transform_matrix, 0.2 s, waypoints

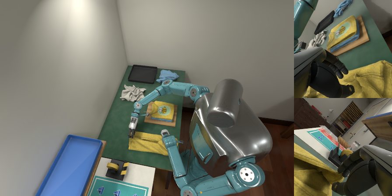R 527 -259 69, 26 39 -89, 50 73 47, 24, tips 15 27 124, 21 67 125, 4 66 125. L 305 -154 77, 1 0 -100, 2 100 0, 27, tips 15 -26 125, 21 -67 125, 4 -68 125. Base. Camera 507 304 1195, -12 -61 -78, -96 26 -5
right matrix: -0.828 0.497 0.259 0.527 0.560 0.733 0.386 -0.259 0.002 0.465 -0.885 0.069; gripper: 0.024; thumb: 0.015 0.027 0.124; index: 0.021 0.067 0.125; middle: 0.004 0.066 0.125
left matrix: -1.000 0.018 0.005 0.305 0.018 1.000 -0.003 -0.154 -0.005 -0.003 -1.000 0.077; gripper: 0.027; thumb: 0.015 -0.026 0.125; index: 0.021 -0.067 0.125; middle: 0.004 -0.068 0.125
base: 0.000 0.000 0.000

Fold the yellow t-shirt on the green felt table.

right matrix: -0.803 0.558 0.210 0.521 0.596 0.747 0.294 -0.268 0.007 0.362 -0.932 0.091; gripper: 0.025; middle: 0.004 0.065 0.125
left matrix: -1.000 0.027 -0.003 0.317 0.027 1.000 -0.007 -0.142 0.002 -0.007 -1.000 0.096; gripper: 0.026; thumb: 0.015 -0.027 0.125; middle: 0.004 -0.067 0.125
